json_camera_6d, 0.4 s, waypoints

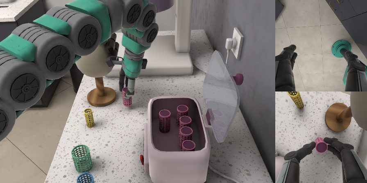R -40 -3 909, -19 73 66, -19 -69 70, 23, tips 0 -22 145, 12 14 147, -12 21 146. L -672 -237 1033, 5 82 57, 67 40 -62, 126, tips 0 75 145, 12 -74 147, -12 -74 147. Camera 1456, -5 -82 -58
{"right": {"position": [-0.040, -0.003, 0.909], "rotation": [-0.962, -0.006, -0.271, -0.193, -0.687, 0.701], "gripper": 0.023, "thumb": [0.000, -0.022, 0.145], "index": [0.012, 0.014, 0.147], "middle": [-0.012, 0.021, 0.146]}, "left": {"position": [-0.672, -0.237, 1.033], "rotation": [0.737, -0.419, 0.530, 0.674, 0.397, -0.624], "gripper": 0.126, "thumb": [0.000, 0.075, 0.145], "index": [0.012, -0.074, 0.147], "middle": [-0.012, -0.074, 0.147]}}

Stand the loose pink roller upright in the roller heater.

{"right": {"position": [-0.020, -0.043, 0.846], "rotation": [-0.966, -0.013, -0.260, -0.180, -0.689, 0.702], "gripper": 0.007, "thumb": [0.000, -0.016, 0.143], "index": [0.012, 0.009, 0.144], "middle": [-0.012, 0.015, 0.145]}, "left": {"position": [-0.672, -0.236, 1.033], "rotation": [0.737, -0.419, 0.530, 0.674, 0.397, -0.624], "gripper": 0.126, "thumb": [0.000, 0.075, 0.145], "index": [0.012, -0.074, 0.147], "middle": [-0.012, -0.074, 0.147]}}
